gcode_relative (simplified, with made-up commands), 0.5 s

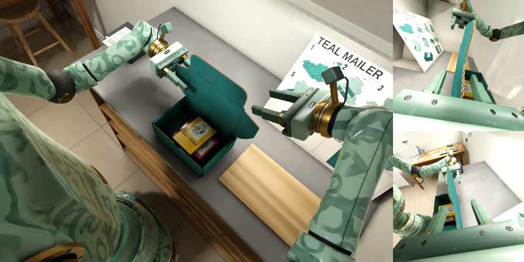R 525 -167 252, -1 87 -49, 100 1 1, 58. L 499 51 158, 2 -99 -14, -100 -2 0, 55. Base. Camera 180 -262 675, 36 31 -88, 71 -70 4

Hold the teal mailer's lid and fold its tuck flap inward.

T1 G91 G1 X0.4 Y-0.6 Z0.3 A0.1 B0.2 C0.0 S50.0
